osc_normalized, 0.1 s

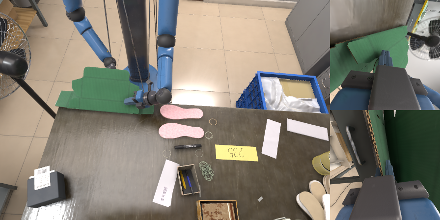R 387 -72 1, 98 20 -6, 6 1 100, 7. L 457 37 61, -10 -85 -51, -2 -52 86, 0. Base. Camera 980 226 973, -47 1 -88, -6 100 5

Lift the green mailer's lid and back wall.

[-0.004, 0.001, -0.002, 0.001, -0.013, 0.005, 0.99, -0.009, 0.001, -0.038, 0.022, -0.002, 0.000, 0.89, 0.000, 0.000, 0.000]
